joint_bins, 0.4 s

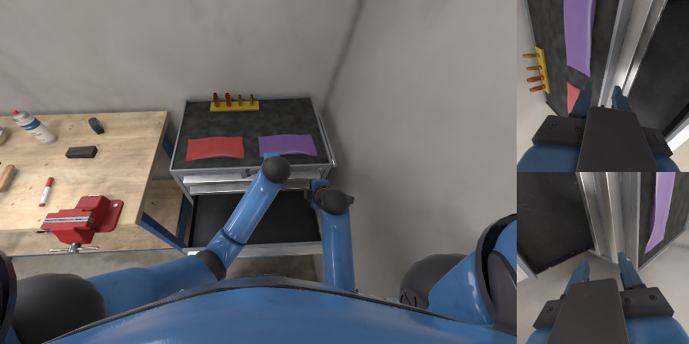R joints 0 -16 133 0 -79 -90, 451 -219 982, 61 -1 -79, 79 0 61, 54. L joints -42 16 107 -24 -93 -56, 529 -64 1034, 61 0 -79, -79 0 -61, 38. Torso joints 744. Base. Camera 100 -4 1657, 54 -3 -84, -5 -100 0

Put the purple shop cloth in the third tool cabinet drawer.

135 212 80 131 44 125 125 153 170 75 168 102 112 104 128 128 128 128
